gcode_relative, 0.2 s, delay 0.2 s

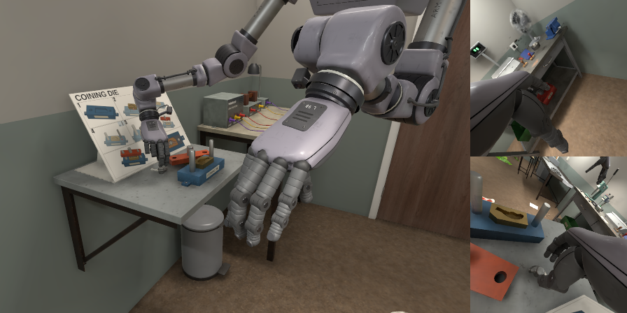R 448 -369 50, 0 0 -100, 11 99 0, 36, tips 15 21 124, 23 73 125, 5 72 126, -11 40 66, -27 38 60. L 550 274 233, 0 0 -100, -100 0 0, 96, tips 15 12 123, 26 -105 124, 5 -106 125, -16 -106 122, -40 -102 103. Base. Camera 773 486 417, -56 -75 -36, -81 58 4

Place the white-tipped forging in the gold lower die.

T1 G91 G1 X-0.1 Y-0.9 Z-6.5 A0.0 B0.0 C-0.5 S35.5
T1 M100 (thumb) 0.0 1.1 0.0
T1 M100 (middle) 0.0 -1.0 -0.5
